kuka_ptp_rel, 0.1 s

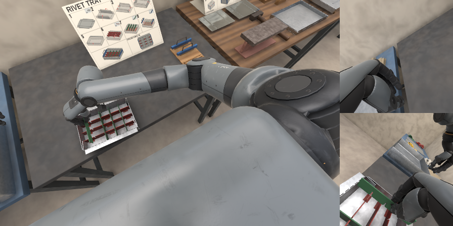R joints 48 20 -66 92 63 -50 -18, 476 162 886, 2 8 -100, 4 100 8, 0, tips 16 42 123, 24 54 125, 6 53 124, -14 43 56. L joints 41 86 -66 106 44 -44 71, 597 414 950, 0 0 -100, -96 -28 0, 12, tips 16 -32 123, 25 -61 125, 6 -61 125, -13 -40 67. Torso joints 725. Base. Camera 102 -31 1457, 36 -21 -91, -50 -87 0

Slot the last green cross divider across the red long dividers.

R: PTP_REL {A1 -0.56, A2 -0.09, A3 0.00, A4 -0.86, A5 0.75, A6 1.10, A7 -1.35}
